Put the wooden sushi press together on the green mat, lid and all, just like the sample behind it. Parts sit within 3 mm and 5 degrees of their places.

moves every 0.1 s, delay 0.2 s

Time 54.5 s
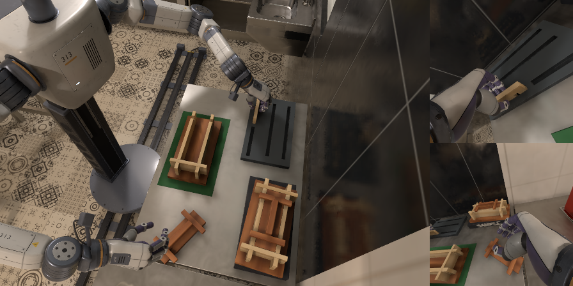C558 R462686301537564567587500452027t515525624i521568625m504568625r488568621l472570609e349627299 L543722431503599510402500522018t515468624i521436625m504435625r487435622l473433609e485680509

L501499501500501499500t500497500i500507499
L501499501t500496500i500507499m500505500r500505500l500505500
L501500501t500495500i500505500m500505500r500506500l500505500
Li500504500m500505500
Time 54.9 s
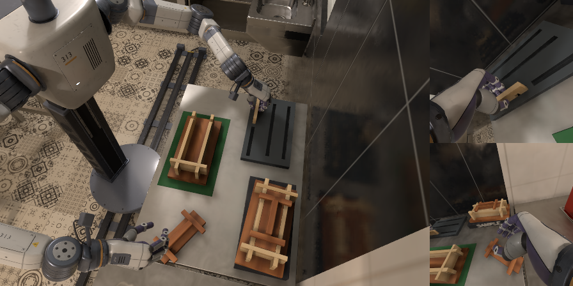C558 R462686301537564567587500452027t515525624i521568625m504568625r488568621l472570609e349627299 L543722431503599510403501523012t515467624i521441625m504440625r487439622l473437609e485680509

Lt500501500i500499500m500505500r500506500l500505500
Lt500495498i499502499m501501499r500501499l500505500
Lt501487496i499506498m501501499r500502499
Lt502480493i499509497m501502498r501502499
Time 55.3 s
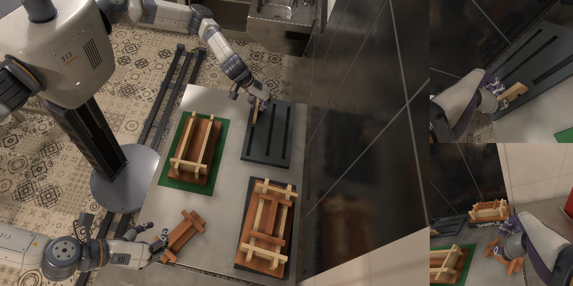C558 R462686301537564567587500452027t515525624i521568625m504568625r488568621l472570609e349627299 L543721431504599510403501523010t515468625i521443625m503444626r487444622l472443609e485679509

Lm500504498r501502499l500501500
L500495500t501482494i500510497m500505498r501503499l500501500
L500487500
L500473500
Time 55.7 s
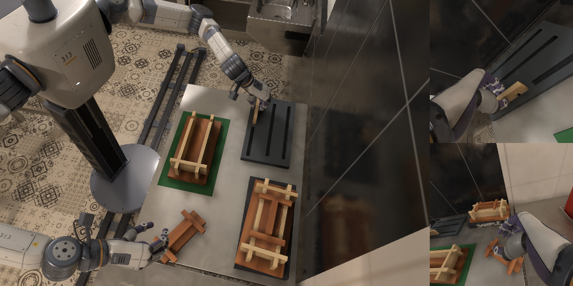C558 R462686301537564567587500452027t515525624i521568625m504568625r488568621l472570609e349627299 L543722431504599510403501523007t516465624i521443625m504443625r488443622l472446609e485680509

L500459500
L497450499500502500500
L491449497500507500500e507479503
L484461495499513500500
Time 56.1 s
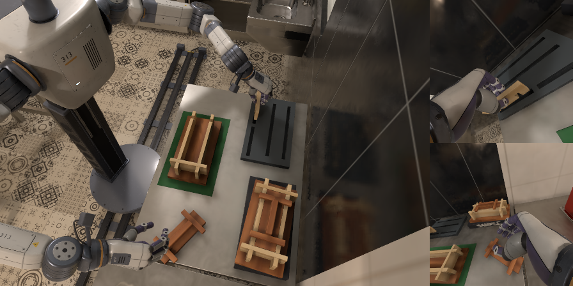C558 R462686301537564567587500452027t515525624i521568625m504568625r488568621l472570609e349627299 L543710431504599510403502523007t516465624i521443626m504443625r488444622l473446609e486677509

L479479494499517499500
L476493493498520499500
L475500492498521499500
L475499492498521499500
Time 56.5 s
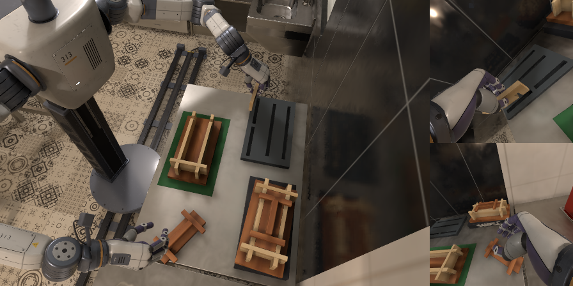C558 R462686301537564567587500452027t515525624i521568625m504568625r488568621l472570609e349627299 L537696429507599508409503540007t516465624i521443626m504443625r488444622l473446609e487670512

L474500492498520499500
L475499492498520499500
L475499493498520500500
L475499493498521500500
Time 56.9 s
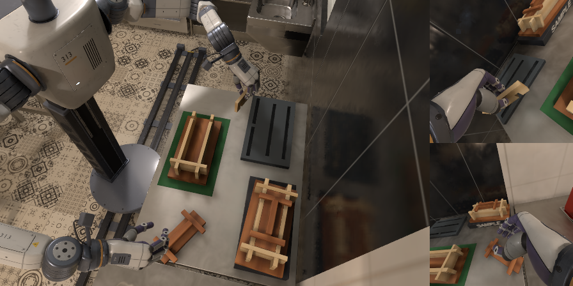C558 R462686301537564567587500452027t515525624i521568625m504568625r488568621l472570609e349627299 L527696426510599503423506564007t516465624i521443626m504443625r488444622l473446609e485670518

L475499493498521499500
L476499492498521499500
L476499493498521499500
L476499493498521499500i499511495m500504498r500502499
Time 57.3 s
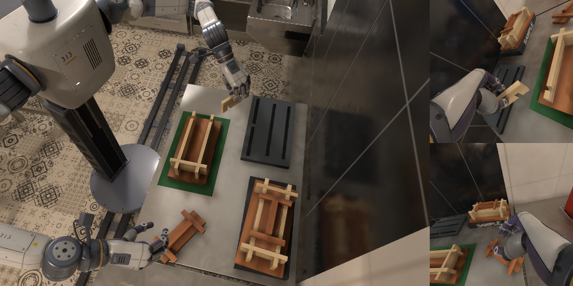C558 R462686301537564567587500452027t515525624i521568625m504568625r488568621l472570609e349627299 L517696422511599498445508583007t516465624i521443626m504443625r488444622l473446609e482669522

L475499493498521499500
L475499493498520499500
L476499493498520499500
L475499492498521499500
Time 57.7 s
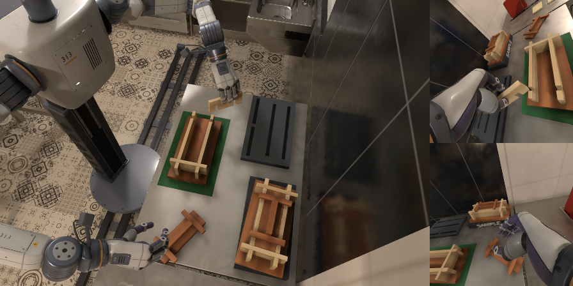C558 R462686301537564567587500452027t515525624i521568625m504568625r488568621l472570609e349627299 L508695420512599493468511594007t516465624i521443625m504443625r488444622l473446609e481669525

L476499492498521499500
L475500492498521499500
L476499493498521499500
L476502493498520500500
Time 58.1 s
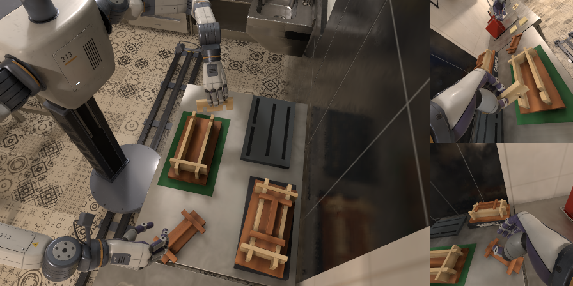C558 R462686301537564567587500452027t515525624i521568625m504568625r488568621l472570609e349627299 L497695416511598486499514599007t516465624i521443625m504443625r488444622l473446609e480669525

L478506493498520500500
L483514495499515500500e501505495
L491520497500509499500
L497518500
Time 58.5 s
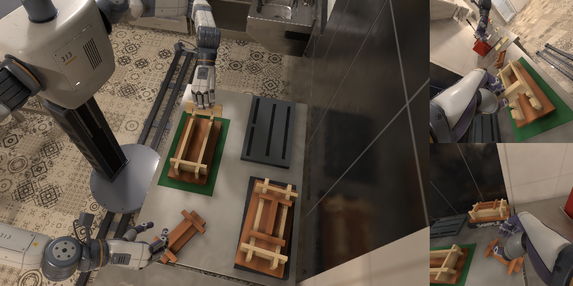C558 R462686301537564567587500452027t515525624i521568625m504568625r488568621l472570609e349627299 L488697413507598481527516595007t516465624i521443625m504443625r488444622l473446609e481671523

L499510500
hold
hold
hold
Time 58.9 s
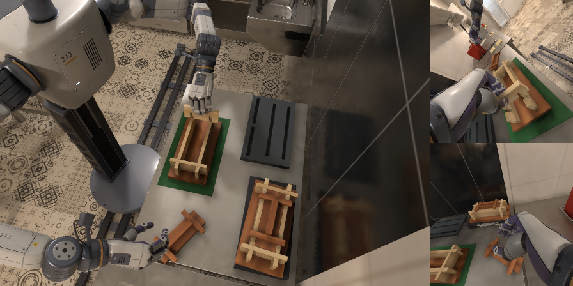C558 R462686301537564567587500452027t515525624i521568625m504568625r488568621l472570609e349627299 L486702413507598481531516594007t516465624i521443625m504443625r488444622l473446609e481673523

L500501501499499501500
L500503502499497502500
L500505502499496502500
L499506501
L499506500
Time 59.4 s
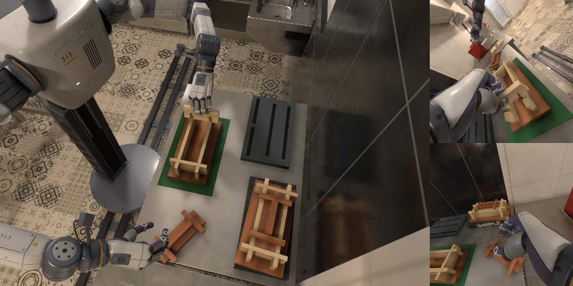C558 R462686301537564567587500452027t515525624i521568625m504568625r488568621l472570609e349627299 L486703413506598480529517594007t516465624i521443625m504443625r488444622l473446609e480673524

L500505500
L501505500
L500506500
L500506500
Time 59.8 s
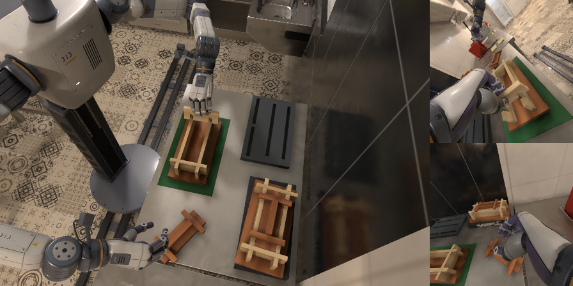C558 R462686301537564567587500452027t515525624i521568625m504568625r488568621l472570609e349627299 L486705413505598480527518595007t516465624i521443625m504443625r488444622l473446609e479674524

L500506500
L500505500
L499505500
L500505500
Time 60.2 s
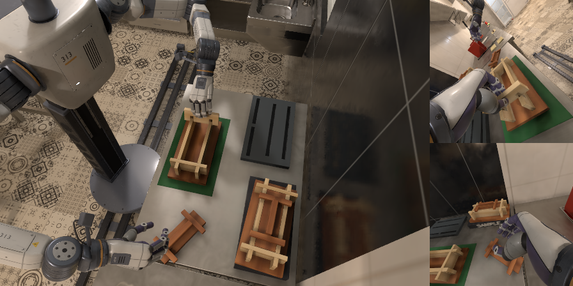C558 R462686301537564567587500452027t515525624i521568625m504568625r488568621l472570609e349627299 L486708413505598480527518595007t516465624i521443625m504443625r488444622l473446609e479675525

L500506500
L500506500
L500506500
L500504501
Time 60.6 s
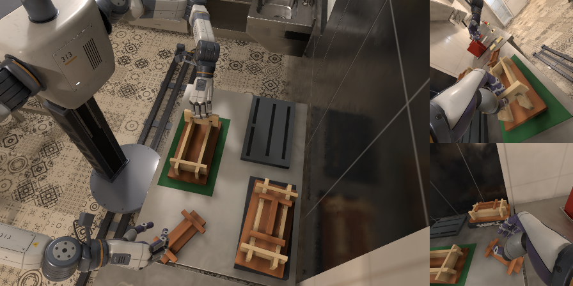C558 R462686301537564567587500452027t515525624i521568625m504568625r488568621l472570609e349627299 L486710413505598480527518595007t516465624i521443625m504443625r488444622l473446609e478675525

L500503502
L500502502502500500500t500484494r500501500
L500503500504500499500
L500503498506500499500
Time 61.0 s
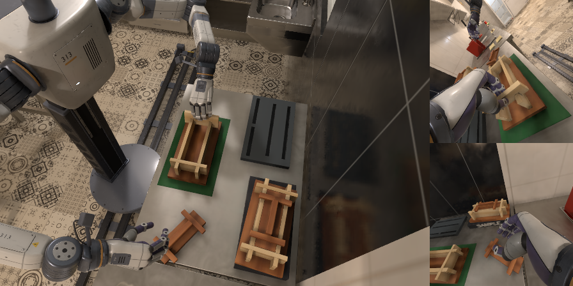C558 R462686301537564567587500452027t515525624i521568625m504568625r488568621l472570609e349627299 L486711414505598480527518595007t516465624i521443625m504443625r488444622l473446609e478676525

L500504498506500499500
L500503498506500499500
L500503498505500498500
L499503499504500499500r500503499
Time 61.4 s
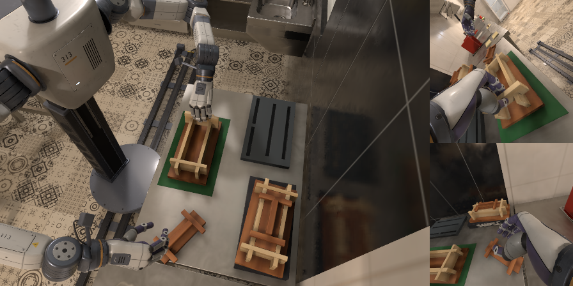C558 R462686301537564567587500452027t515525624i521568625m504568625r488568621l472570609e349627299 L486713413507599487527510596007t516465624i521443625m504443625r487444622l473446609e479676522

L499503499503500499500
L500503499503500499500
L500504499503500499500
L500504499
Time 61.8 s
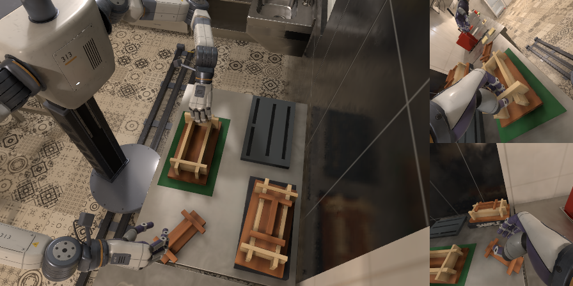C558 R462686301537564567587500452027t515525624i521568625m504568625r488568621l472570609e349627299 L486714413508599493527505596007t516465624i521443625m504443625r487444622l473446609e481677519

L499505500501500500500
L500505500
L500505500
L500505500
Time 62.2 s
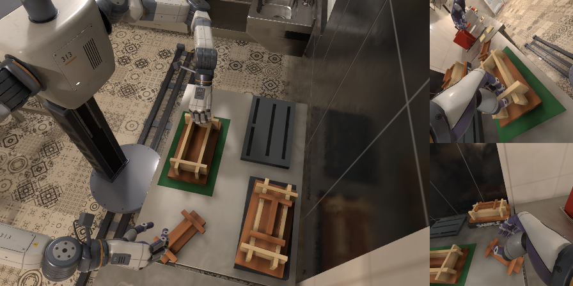C558 R462686301537564567587500452027t515525624i521568625m504568625r488568621l472570609e349627299 L486716413509600495527502596007t516465624i521443625m504443625r487444622l473446609e481677518

L500505500
L500504500
hold
hold
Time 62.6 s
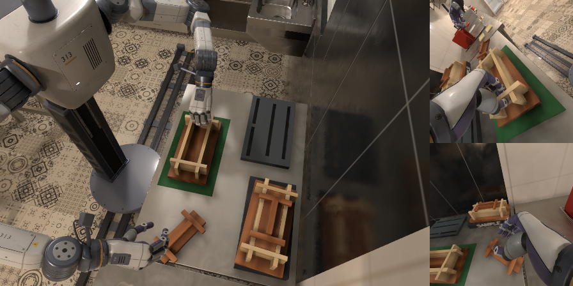C558 R462686301537564567587500452027t515525624i521568625m504568625r488568621l472570609e349627299 L486718413509600495527502596007t516465624i521443625m504444625r487444622l473446609e481678518

L500500500t500492498i499506498m500502499r500501500
Lt501500500i500501500m500501500r500501500
Lt500502500i500498500m500498500r500498500l500498500
L500500500t500504500i500496500m500495500r500496500l500495500
Lt500509500i500489500m500488500r500488500l500485500
Lt499508500i500489500m500490500r500488500
Lt499504500i500493500l499490500
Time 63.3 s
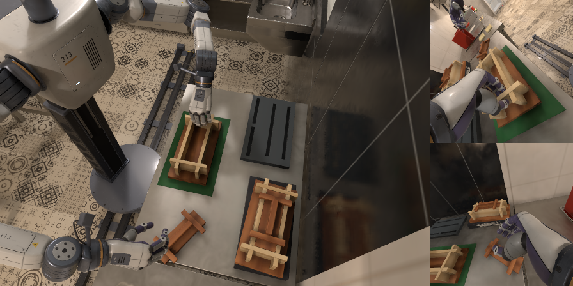C558 R462686301537564567587500452027t515525624i521568625m504568625r488568621l472570609e349627299 L486718413509600495527502596012t516468624i521441625m504441625r487443622l473444609e481678518

Lt499499500i499500500m501500500r500499500l500497500
L500492500t500502500i500498500m500497500r500497500l500495500
L500480499
L499470489500497502500
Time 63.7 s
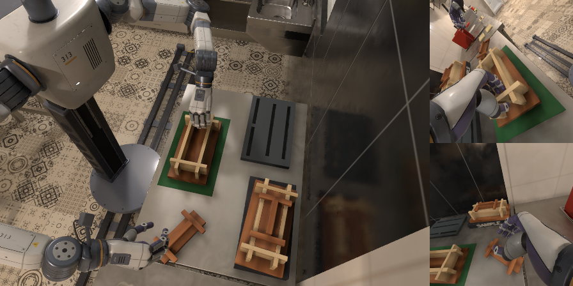C558 R462686301537564567587500452027t515525624i521568625m504568625r488568621l472570609e349627299 L486718413509600495527502596028t515475624i521432625m504432625r487431622l472431609e481678518

L497466475499493504500t500501500
L495474459499489506500
L494486449498486507500
L493496443498484508500
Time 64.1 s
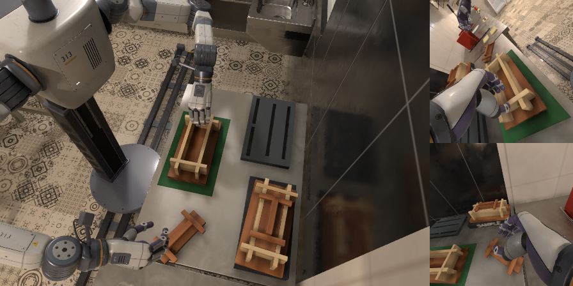C558 R462686301537564567587500452027t515525624i521568625m504568625r488568621l472570609e349627299 L486708409506600495523503597033t515477624i521430625m504429625r487429622l472427609e484677513

L494498442498483508500
L493499442498483508500
L493500443498483508500e501507448
L493499442497483508500
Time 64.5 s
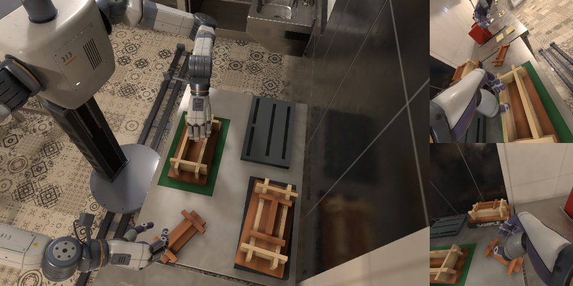C558 R462686301537564567587500452027t515525624i521568625m504568625r488568621l472570609e349627299 L483704387497600493502507600033t515477624i521429625m504429625r487429622l472427609e489681493

L494499443497483508500
L493500443497483508500
L493500443498483508500
L493500443498483508500
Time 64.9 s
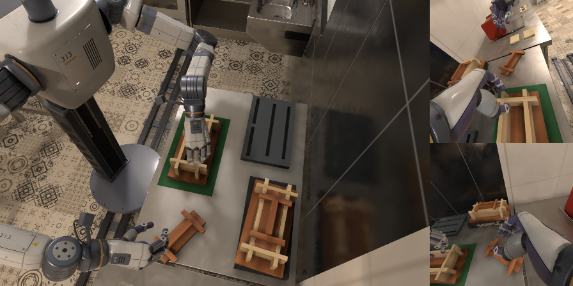C558 R462686301537564567587500452027t515525624i521568625m504568625r488568621l472570609e349627299 L480704364487599489479508597033t515477624i521429625m504429625r487429622l472427609e488683472

L494500443497483508500
L493500443497483508500
L493500443497483508500e480490451
L493500443498483508500e484477452
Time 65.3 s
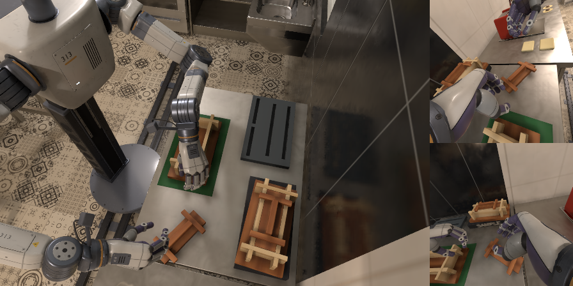C558 R462686301537564567587500452027t515525624i521568625m504568625r488568621l472570609e349627299 L477703342479596483456507590033t515477624i521429625m504429625r487429622l472427609e482684451

L493502443498483508500e486467454
L494511449498485507500e485468460
L496524460498488505500e484476468
L499531475498492503500e488486480
